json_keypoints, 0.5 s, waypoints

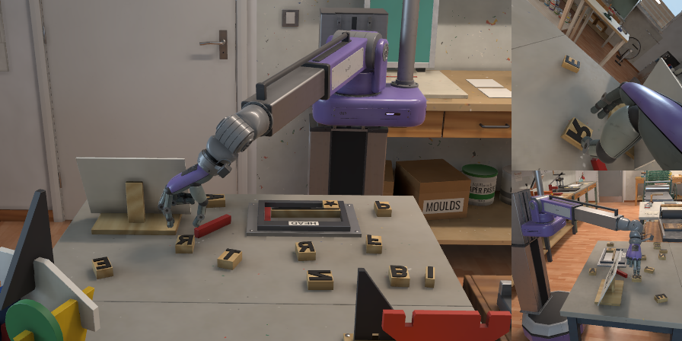R 781 -426 68, 0 -2 -100, 4 -100 2, 41, tips 15 19 122, 24 75 123, 7 75 123, -8 31 78, -18 33 70. Base. Camera 2101 -178 673, -94 -6 -34, -7 100 0
{"arm": {"points": [781.1, -422.9, 188.0, 779.5, -395.2, 67.4, 782.0, -456.1, 68.8], "thumb": [15.2, 19.3, 121.7], "index": [24.1, 75.2, 123.0], "middle": [6.6, 75.3, 122.8], "ring": [-8.4, 31.3, 78.1], "little": [-18.3, 32.5, 70.1]}, "base": [0.0, 0.0, 0.000]}

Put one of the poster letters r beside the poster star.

{"arm": {"points": [782.4, -419.9, 161.7, 781.7, -388.3, 41.0, 785.1, -456.7, 42.5], "thumb": [15.2, 15.3, 121.7], "index": [24.1, 79.2, 123.0], "middle": [6.6, 79.3, 122.7], "ring": [-8.4, 31.2, 77.8], "little": [-18.0, 32.7, 70.6]}, "base": [0.1, -0.2, 0.000]}
